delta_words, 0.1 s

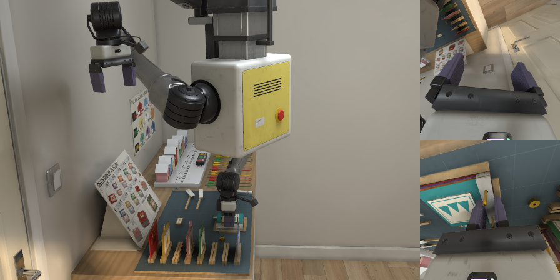R 49 813 1667, 1 100 0, -11 0 -99, 19. L -258 184 1221, 3 100 -1, -62 1 -78, 94. Base. Camera 855, -1 27 96, 100 3 0

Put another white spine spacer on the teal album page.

R right 0 open 15 L right 0 B500500500
